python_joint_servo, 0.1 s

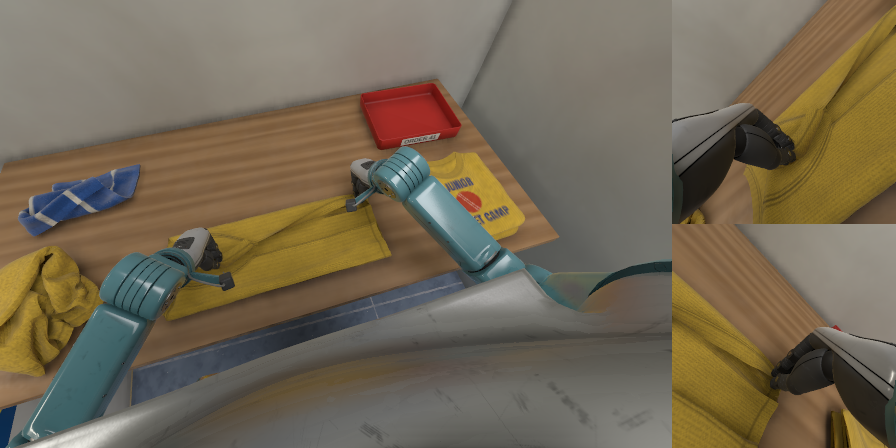R joints 12 20 -22 114 4 -78 29, 460 -193 25, 0 0 -100, 100 0 0, 0, tips 15 38 126, 22 50 126, 5 48 125. L joints 9 29 -35 127 2 -82 42, 391 158 31, 0 -1 -100, -100 6 0, 0, tips 15 -43 124, 23 -53 126, 5 -42 123. Torso joints 328. Base. Head -18 61. Camera 123 -20 565, 45 -15 -88, -31 -95 0
right.servo_j([0.217, 0.348, -0.391, 1.997, 0.075, -1.369, 0.501])
right.gripper.move(0.000)
right.move_thumb(0.015, 0.038, 0.126)
right.move_index(0.022, 0.050, 0.126)
right.move_middle(0.005, 0.048, 0.125)
left.servo_j([0.161, 0.503, -0.617, 2.218, 0.033, -1.434, 0.730])
left.gripper.move(0.000)
left.move_thumb(0.015, -0.043, 0.124)
left.move_index(0.023, -0.053, 0.126)
left.move_middle(0.005, -0.042, 0.123)
torso.move(0.328)
base.move(0.000, 0.000, 0.000)
head.move(-0.317, 1.072)

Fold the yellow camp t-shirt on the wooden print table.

right.servo_j([0.212, 0.348, -0.392, 2.004, 0.072, -1.372, 0.503])
right.move_thumb(0.019, 0.075, 0.108)
right.move_index(0.019, 0.028, 0.115)
right.move_middle(0.005, 0.038, 0.119)
left.servo_j([0.155, 0.504, -0.618, 2.224, 0.028, -1.436, 0.732])
left.move_thumb(0.020, -0.075, 0.107)
left.move_index(0.019, -0.027, 0.113)
left.move_middle(0.005, -0.037, 0.119)
